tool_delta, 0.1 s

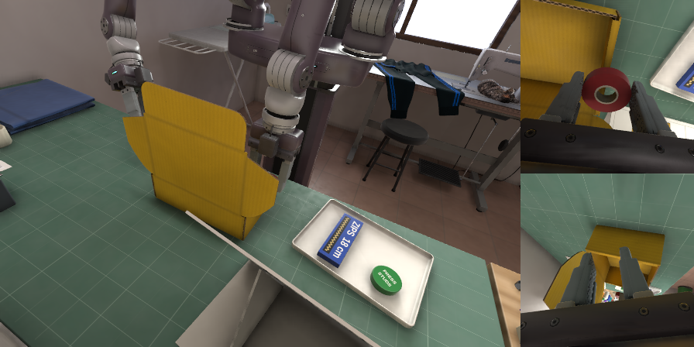R -255 332 596, 32 78 -54, 41 40 82, 32. L 57 357 437, -4 99 -10, 89 0 -45, 57. Base. Camera 1233, 7 62 78, 99 -12 0

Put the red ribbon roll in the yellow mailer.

R500500500 L484442502501500500497 B500500500
